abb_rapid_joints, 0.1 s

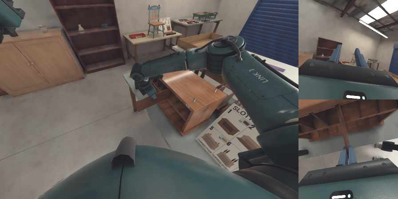R joints 96 13 -116 80 85 -85 141, 520 -118 214, 12 -38 -92, -95 -30 0, 5. L joints 72 68 -53 129 -11 -50 86, 521 260 667, 89 -9 46, -10 -100 0, 42. Torso joints 381. Base. Head -11 47. Camera 107 -15 648, 67 -13 -73, -18 -98 0
T_ROB_R: MoveAbsJ [95.9,12.7,-116.0,80.2,84.5,-84.7,140.7], vmax, fine, tool0;
T_ROB_R: g_MoveTo 5.1;
T_ROB_L: MoveAbsJ [71.8,68.1,-52.7,128.6,-11.3,-49.7,85.7], vmax, fine, tool0;
T_ROB_L: g_MoveTo 41.9;
Set_torso [381.0];
Set_base [0.0,0.0,0.0];
Set_head [-10.6,47.2];

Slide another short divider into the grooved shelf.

T_ROB_R: MoveAbsJ [96.0,13.6,-115.7,80.0,84.9,-84.5,139.5], vmax, fine, tool0;
T_ROB_R: g_MoveTo 0.1;
Set_base [0.1,0.0,0.0];
